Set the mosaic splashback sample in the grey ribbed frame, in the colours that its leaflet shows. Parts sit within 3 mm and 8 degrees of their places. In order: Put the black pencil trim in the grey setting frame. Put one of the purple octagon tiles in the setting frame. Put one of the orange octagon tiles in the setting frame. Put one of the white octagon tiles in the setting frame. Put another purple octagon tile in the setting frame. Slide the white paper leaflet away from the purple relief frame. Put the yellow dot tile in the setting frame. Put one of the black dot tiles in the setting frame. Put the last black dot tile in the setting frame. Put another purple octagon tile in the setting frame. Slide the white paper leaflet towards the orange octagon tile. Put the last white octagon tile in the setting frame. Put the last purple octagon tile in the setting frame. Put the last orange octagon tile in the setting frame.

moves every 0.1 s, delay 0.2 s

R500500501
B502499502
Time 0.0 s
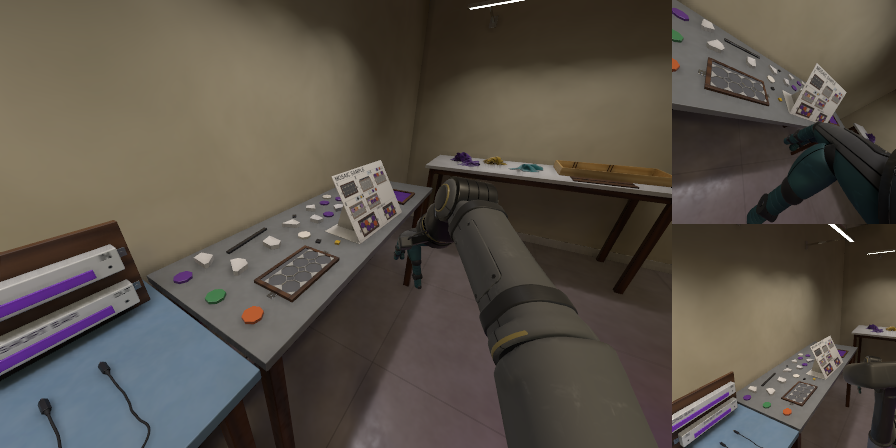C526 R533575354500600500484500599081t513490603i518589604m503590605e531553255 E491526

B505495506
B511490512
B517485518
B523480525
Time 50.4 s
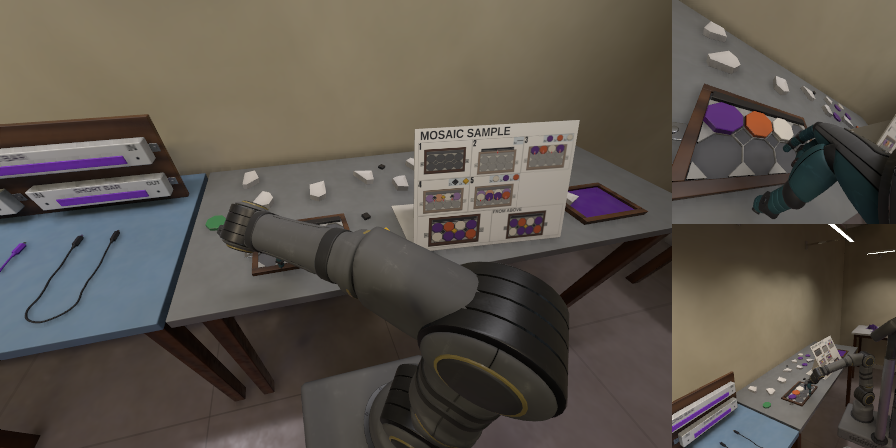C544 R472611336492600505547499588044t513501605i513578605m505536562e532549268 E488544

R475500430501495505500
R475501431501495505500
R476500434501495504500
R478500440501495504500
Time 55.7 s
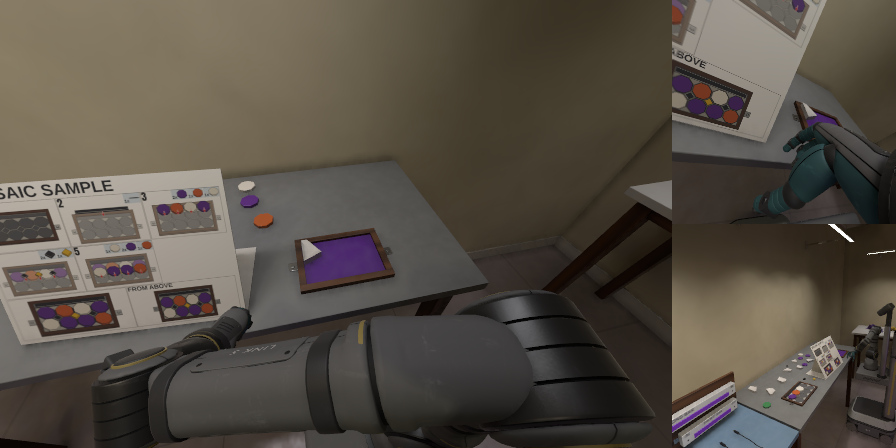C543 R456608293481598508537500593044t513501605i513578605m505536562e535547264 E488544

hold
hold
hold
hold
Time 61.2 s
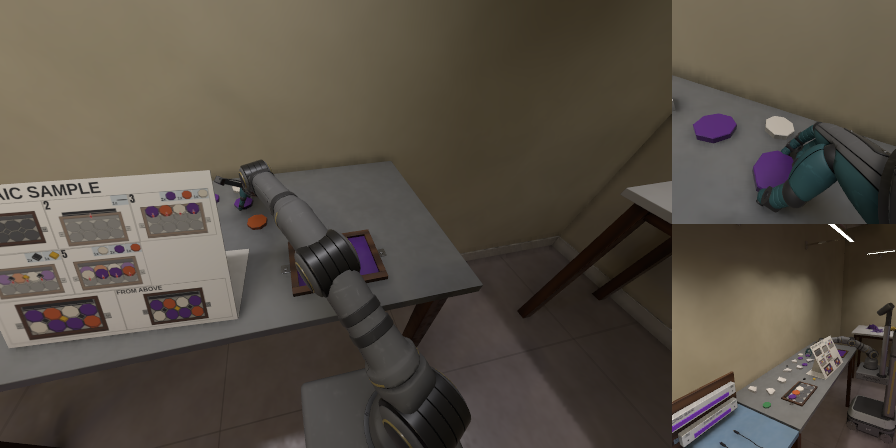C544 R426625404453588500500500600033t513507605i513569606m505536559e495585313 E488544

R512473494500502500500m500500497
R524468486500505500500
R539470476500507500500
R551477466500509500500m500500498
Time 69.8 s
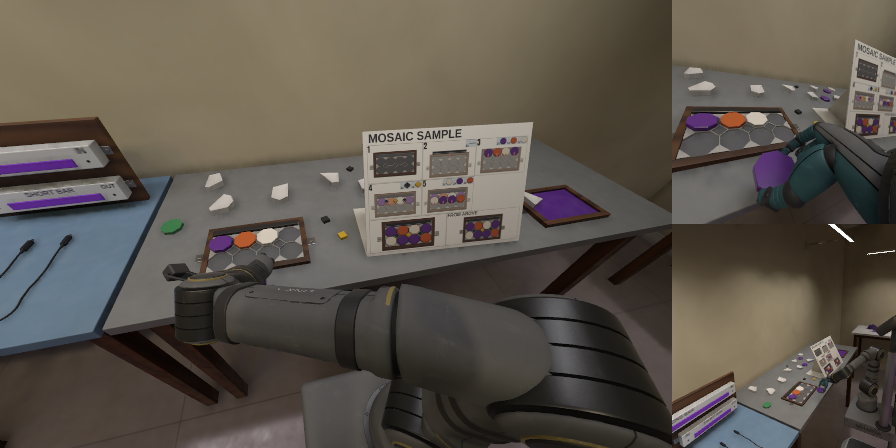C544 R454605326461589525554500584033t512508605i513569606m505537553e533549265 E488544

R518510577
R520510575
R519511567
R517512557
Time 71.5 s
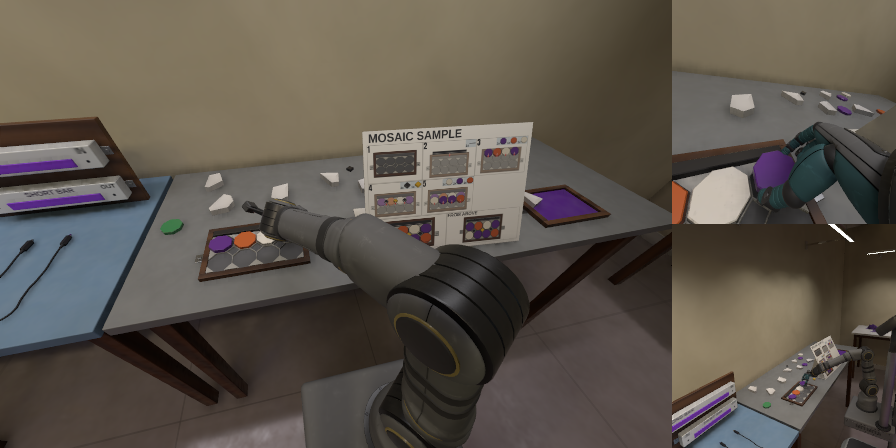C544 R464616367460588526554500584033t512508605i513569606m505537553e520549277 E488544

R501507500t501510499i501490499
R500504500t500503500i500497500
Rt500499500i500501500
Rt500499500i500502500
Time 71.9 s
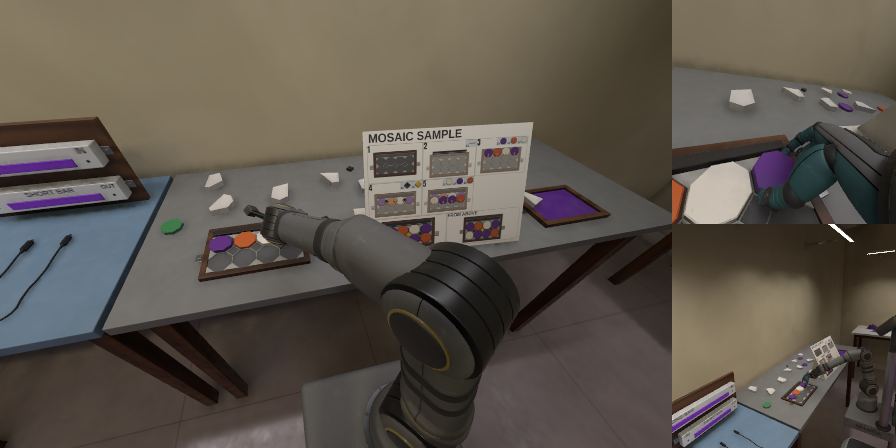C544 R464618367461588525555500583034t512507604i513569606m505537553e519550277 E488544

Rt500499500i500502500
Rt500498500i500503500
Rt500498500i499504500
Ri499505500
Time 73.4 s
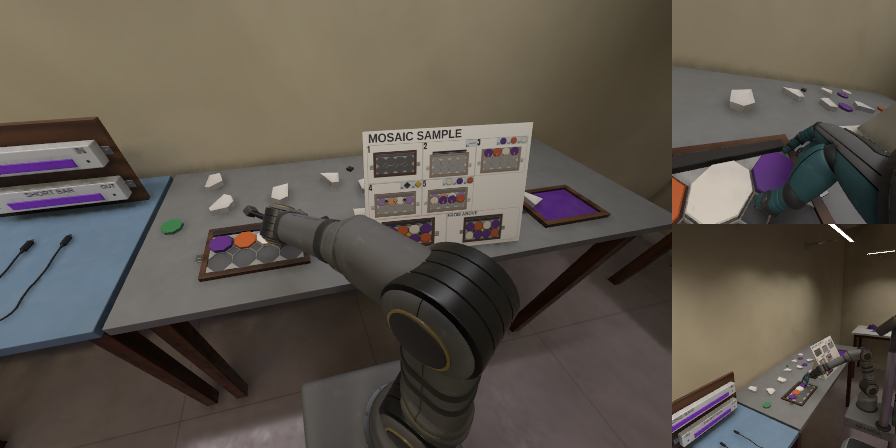C544 R464618367461589525555500583041t512503604i512576606m505537553e519550277 E488544

R500477502491495493500t500510500i500488500
R500475503487492489500t501499500i501498500
R500474503485490487500t501503499i501494499m500500499
R501472502484488486500t500501500i500496500m499500500
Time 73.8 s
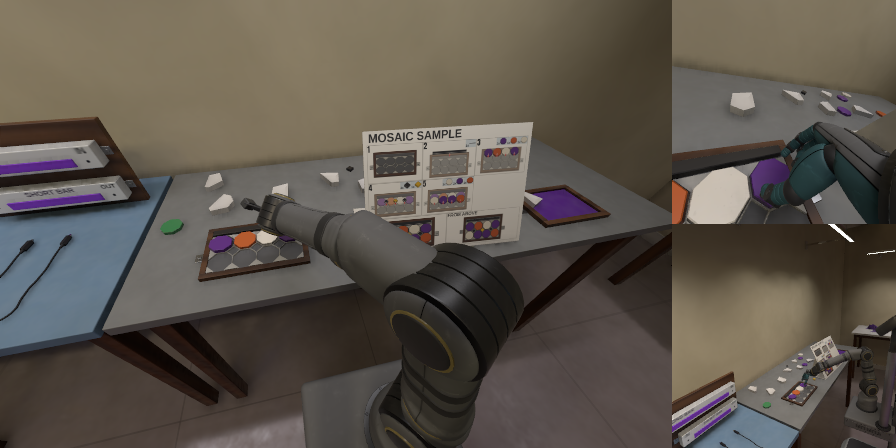C544 R464612367464591519553503585023t512515605i512565605m505536563e519550278 E488544

R501472502483487485500t500504500
R502472502483487484500t500503500
R503473503484487484500t500504499i500496499
R505475502485487483500t500501500i500499500m501500500
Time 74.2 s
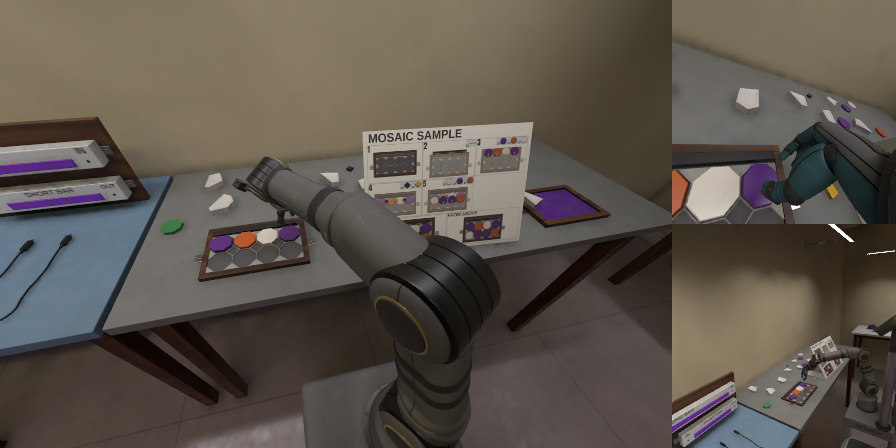C544 R465604367478598500543510590019t513517604i513561605m505536562e515551283 E488544

R507476502486487483500t500502500i501497500
R509477502486486483500t500505499i501493499m500500498
R511478503487486483500t500501500i500499500m500501500
R514480503487486483500t499499500i499502500m500500501
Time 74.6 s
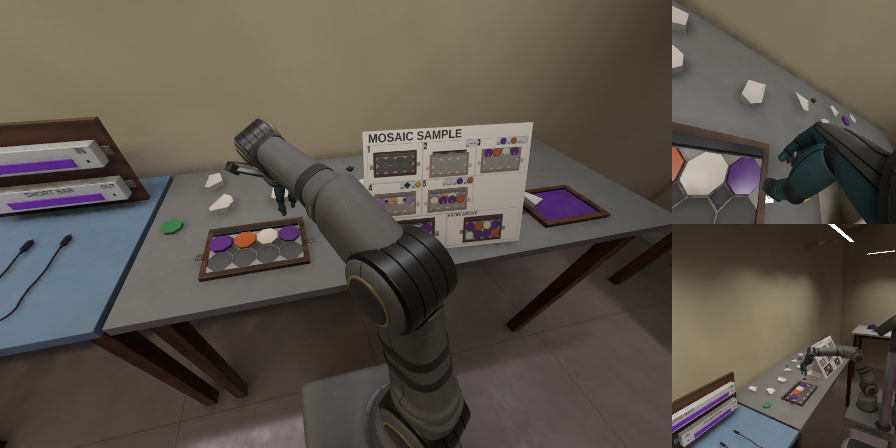C544 R467596367498598482533518593016t513519604i513559605m505536562e509555290 E488544

R516483502488486482500m500500501
R519487502488485482500
R521490502489485482500
R522494502489485482500
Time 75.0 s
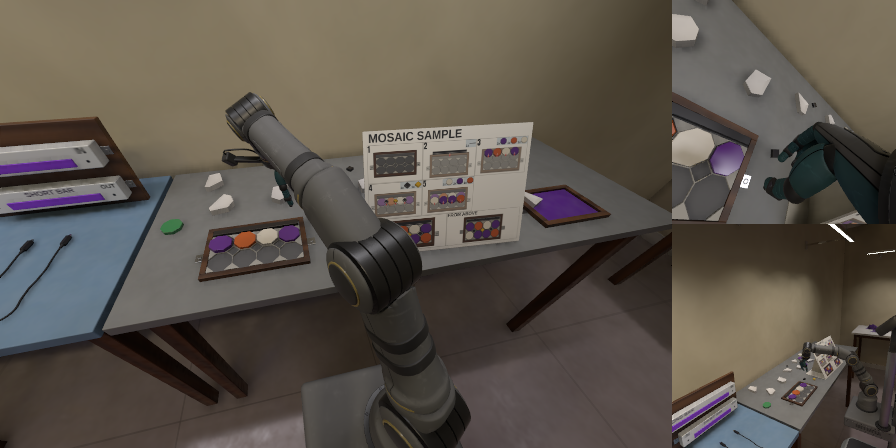C544 R471590367519593470523525594016t512519604i513559605m505536562e505559296 E488544

R523497502490485482500
R523500501490484482500
R523501501491484482500
R523502501492483482500
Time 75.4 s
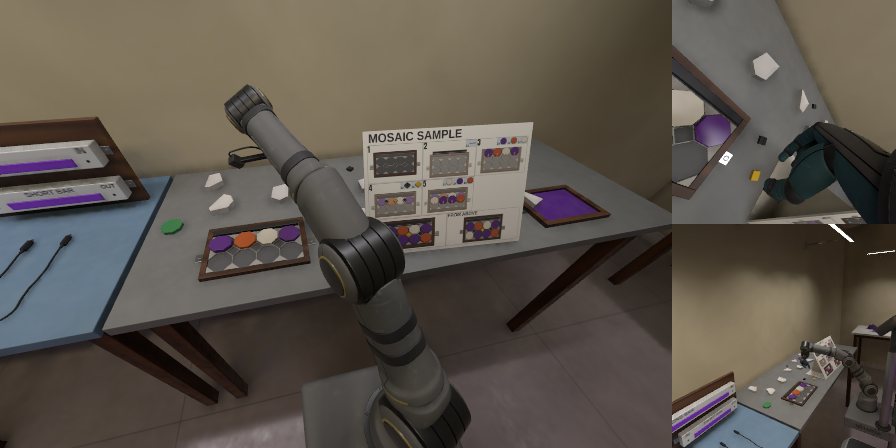C544 R479588368542584465512533594016t512519604i513559605m505536562e503562299 E488544

R523501501492483482500
R523502501493483482500
R523502500493483482500
R522502500494483482500
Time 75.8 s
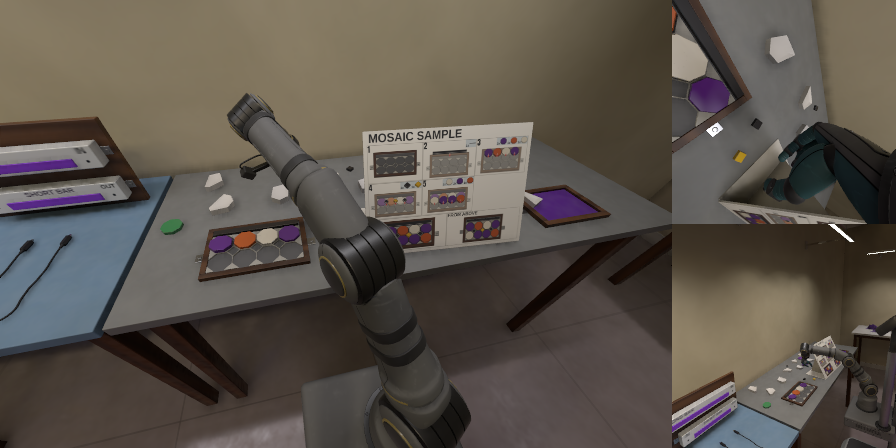C544 R487588368563570468503540592016t512519604i513559605m505536562e504561298 E488544

R522502500494483482500
R520503500495484484500
R517503500496487487500
R513502500497490491500
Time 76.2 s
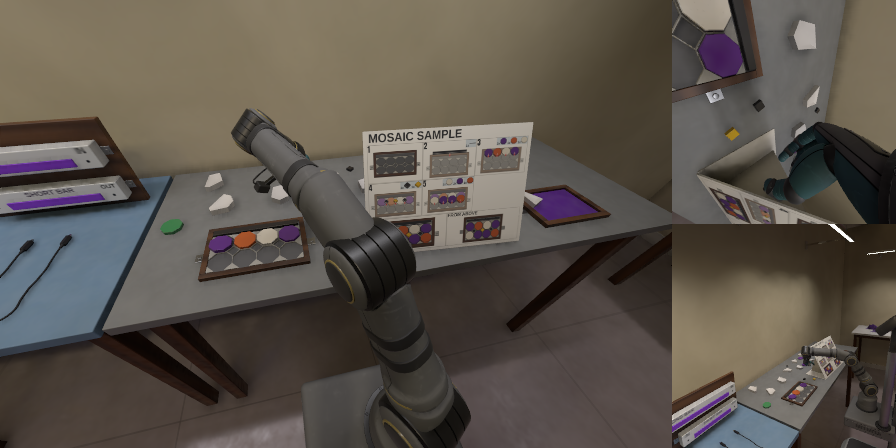C544 R494588368581554477494546589016t512519604i513559605m505536562e506558294 E488544

R509502500498493493500
R506501500
R503501500500497497500
R502501500
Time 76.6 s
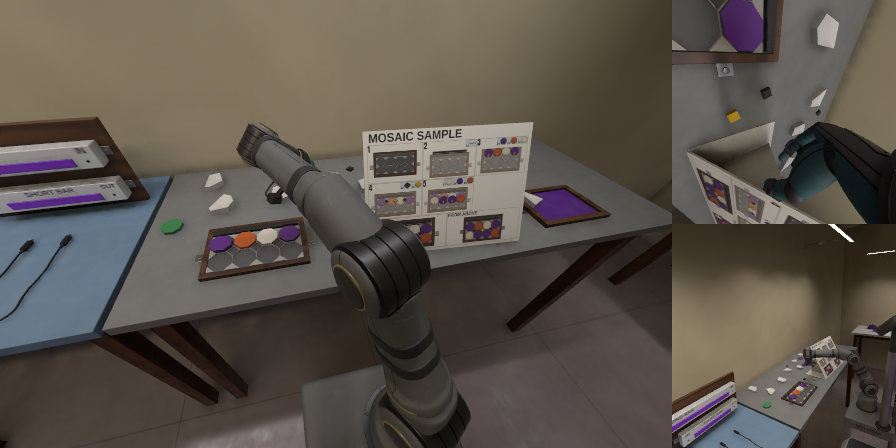C544 R498588368588545485490550586016t512519604i513559605m505536562e508556292 E488544

R501500500500499500500
hold
hold
hold
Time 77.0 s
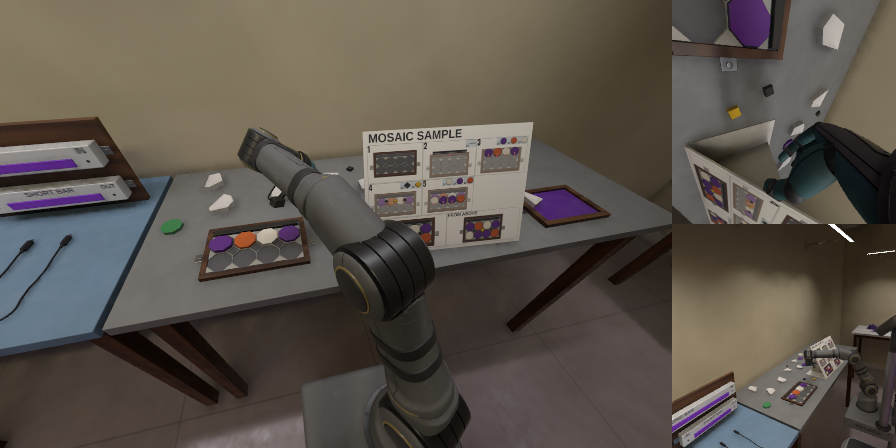C544 R499589368589543486489550586016t512519604i513559605m505536562e508556291 E488544

R508500502
R516500502
R527500504
R534500504
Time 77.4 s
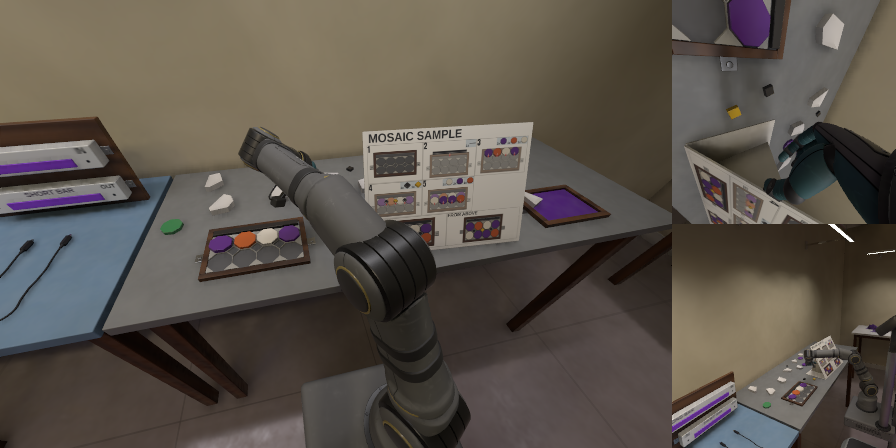C544 R500589369589543486489550586016t512519604i513559605m505536562e509555291 E488544

R536500505
R534500504
R527500503
R520500503t500502500i500498500
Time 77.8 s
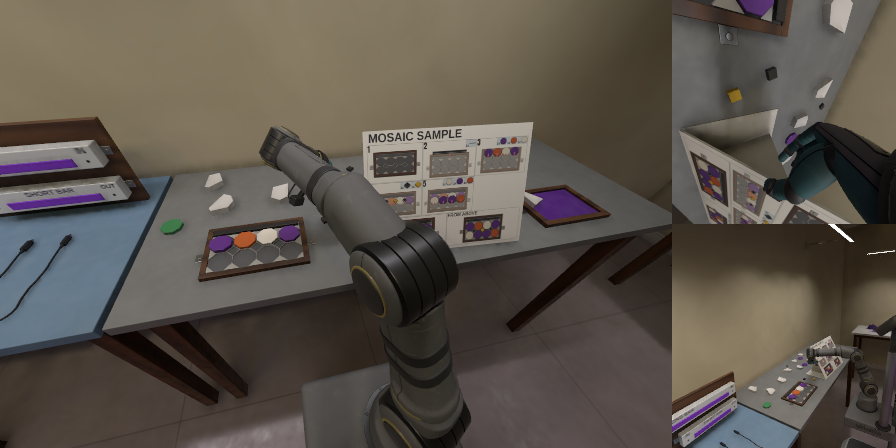C544 R510589370589543486489550586016t512519604i513559605m505536562e514553288 E488544

R513500502t500504500i500496500
R508500502i500496500
R505499501t500503500i500496500
Rt500503500i500496500
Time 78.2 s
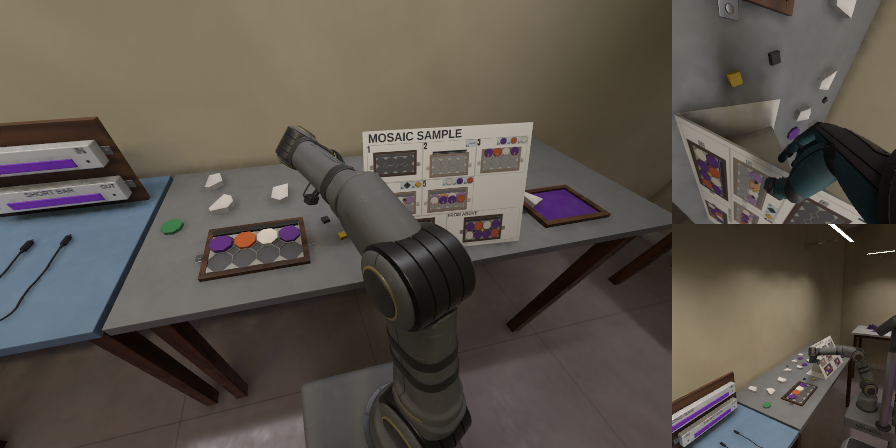C544 R515589371589543486489550586012t512522604i513556605m505536562e515552287 E488544

Ri500495500
Rt500503500i500495500
Rt500503500i500495500
Rt500503500i500495500
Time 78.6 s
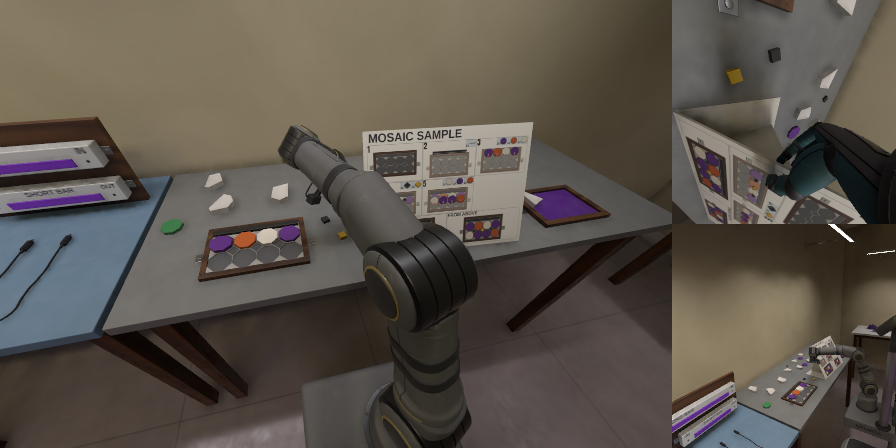C544 R516589371589543486489550586007t513525604i513551605m505536562e516552287 E488544

Rt500503500i501495500
Rt500499500i501495500
Ri501495499
Rt500503499
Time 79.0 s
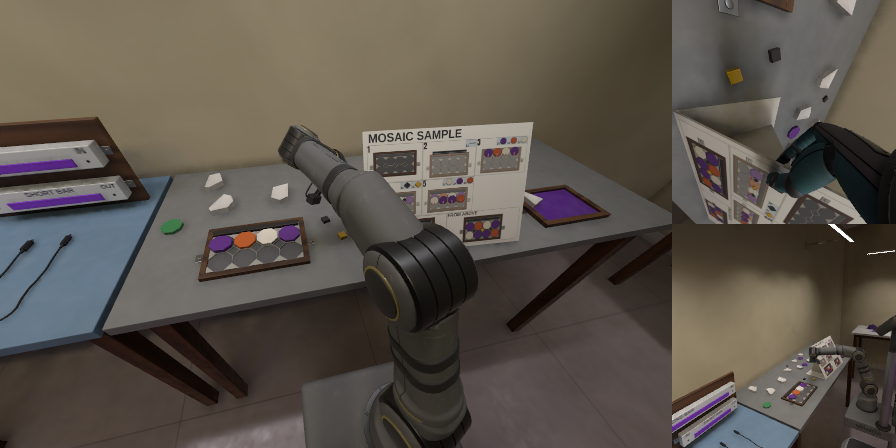C544 R516589371589543486489550586002t513527604i514546606m505536562e516552287 E488544

Rt501509498i501493497m500500498
Rt502514496i502490495m500500497
R503500501t501513496
R509500502m500500497
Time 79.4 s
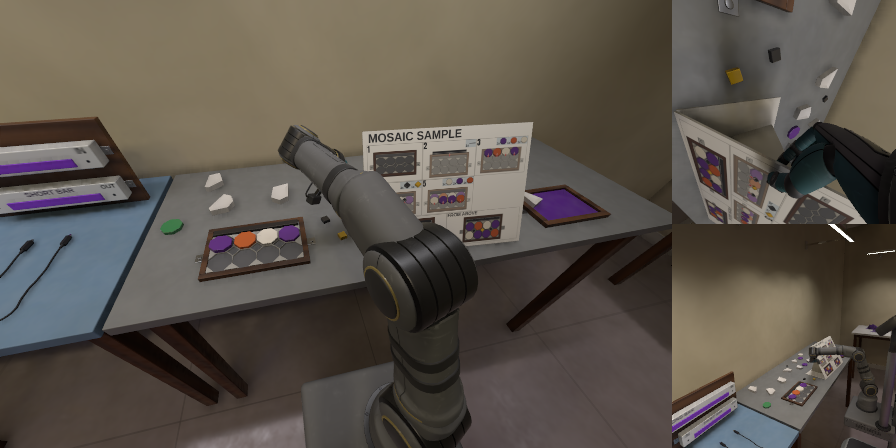C544 R516589371589543486489550586000t513528604i515540604m505537561e516552287 E488544

R518500503t501512496
R528500504m500500497
R534500504500500500500
R535500504
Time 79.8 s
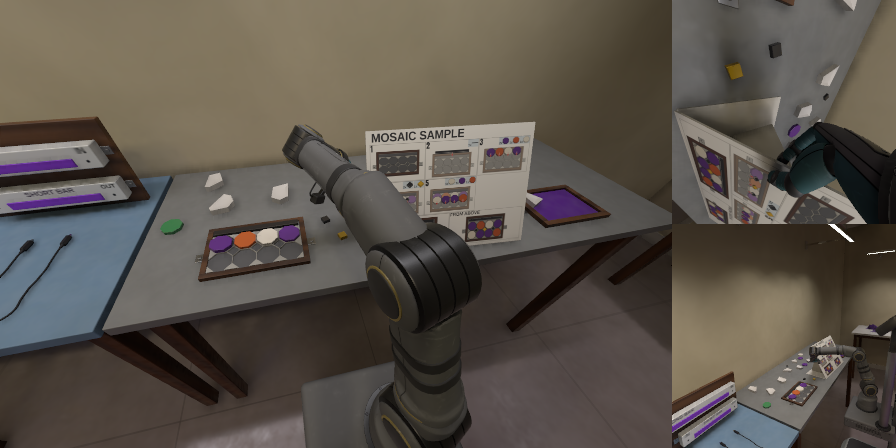C544 R526586370589543485490550586000t513529604i516540603m505537559e522549285 E488544

R531500504m500500498
R524500503
R517500502
R512500502t502512496m500500498
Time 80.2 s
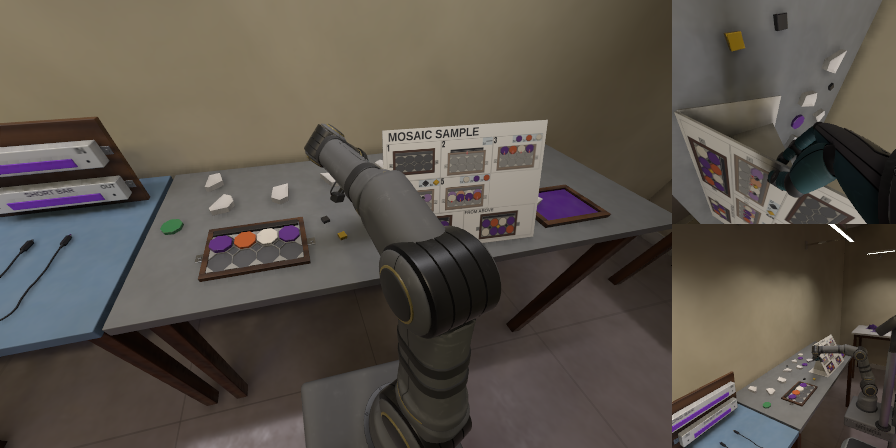C544 R530589372589543486489550586000t513529604i516540603m505538557e520551285 E488544

Rt501507498i500496498m500500499
Rt500501500i500499500m500500501
Rt500499500i500501500m500500501
Rt500498500i500501500
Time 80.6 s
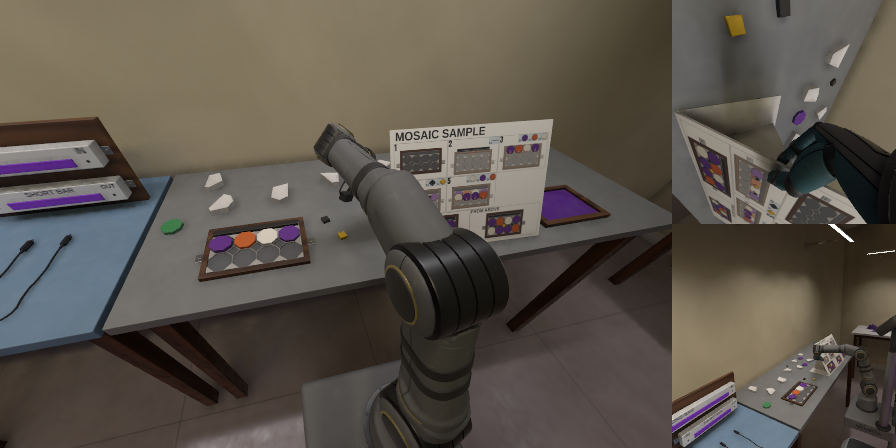C544 R532589373589543486489550586000t513528604i516541604m505539557e521551284 E488544

Rt500498500i500502500
Rt500498500i500503500
Rt500497500i500504500
hold
R501500500t500500499m500499500
Rt500501500
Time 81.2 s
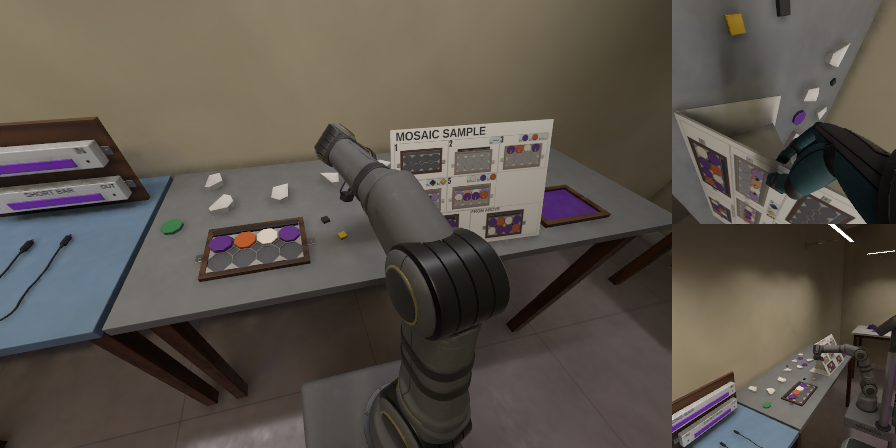C544 R533589373589543486489550586004t513525604i516544603m505539557e521551284 E488544

hold
Rt500501500
R498500500t500497500i499508501m500499502
R492500499t500494500i498512501m500498504
R483500498i498512502m500498505
R471500497m500500504
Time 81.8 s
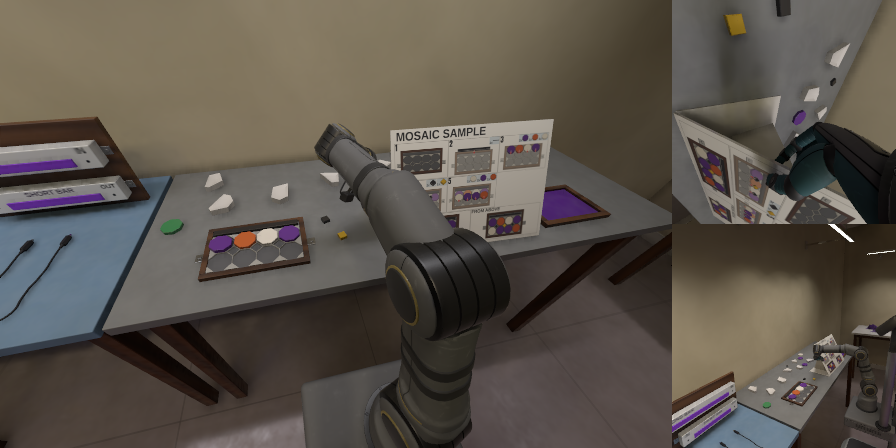C544 R532589372589543486489550586009t513523604i515551604m505537559e520551284 E488544

R464500496
R464500496t500499501i499502500
R470500497
R478500498
